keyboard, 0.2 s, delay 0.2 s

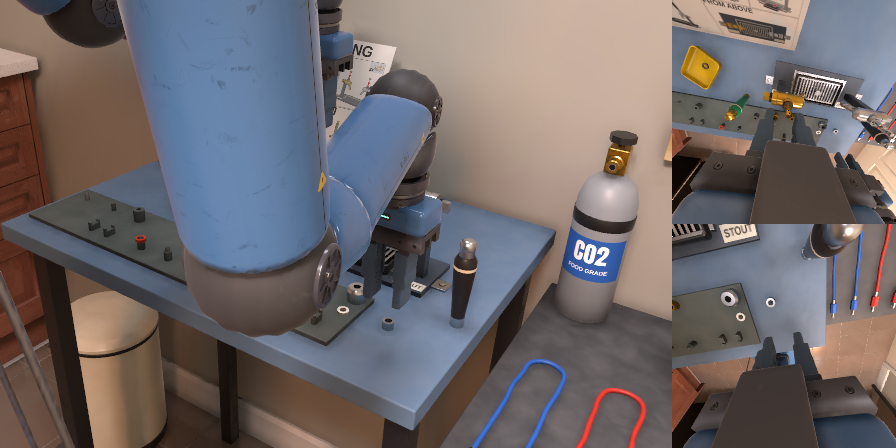R 78 433 673, 0 100 0, 85 0 -53, 28. L -19 315 943, 0 100 1, 85 1 -53, 28. Base. Camera 1360, 2 46 89, 100 -4 0

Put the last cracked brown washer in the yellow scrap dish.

L> f9
